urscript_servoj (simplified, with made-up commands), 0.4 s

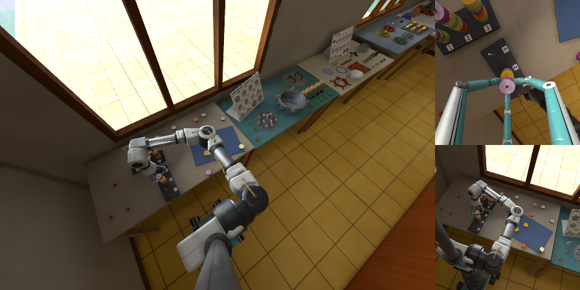R joints 83 8 -83 82 -98 95 46, 475 128 165, 0 0 -100, -88 -47 0, 34, tips 0 -24 199, 19 12 199, -20 12 199. Torso joints 446. Base. Camera 36 -39 1093, 40 -27 -88, -55 -83 0
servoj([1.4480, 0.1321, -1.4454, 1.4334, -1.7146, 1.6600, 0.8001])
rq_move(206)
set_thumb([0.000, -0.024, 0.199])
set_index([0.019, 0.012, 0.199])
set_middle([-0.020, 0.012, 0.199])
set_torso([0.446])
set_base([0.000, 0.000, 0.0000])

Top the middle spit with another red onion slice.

servoj([1.4121, 0.1325, -1.4718, 1.4255, -1.7458, 1.6231, 0.7937])
rq_move(228)
set_thumb([0.000, -0.018, 0.198])
set_index([0.011, 0.007, 0.197])
set_middle([-0.012, 0.007, 0.196])
set_base([0.000, 0.000, -0.0002])
